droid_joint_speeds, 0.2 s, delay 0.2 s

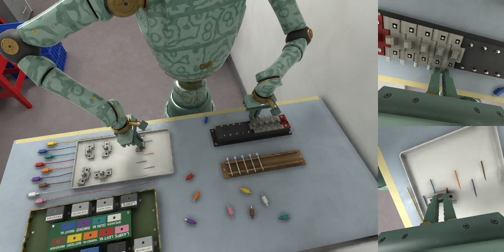R joints -5 80 -40 120 -135 49 141, 256 -349 28, 10 24 -97, 93 -38 1, 11. L joints 38 31 -65 109 81 -116 -92, 357 125 49, 1 0 -100, -27 -96 0, 8. Torso joints 384. Base. Camera 699 -335 769, -48 23 -84, 43 90 0

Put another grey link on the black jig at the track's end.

[-0.01, 0.09, 0.03, 0.09, 0.03, 0.00, 0.05, 1.00, 0.01, 0.00, 0.00, 0.00, 0.01, 0.00, 0.00, 1.00, 0.000, 0.000, 0.000, 0.00]
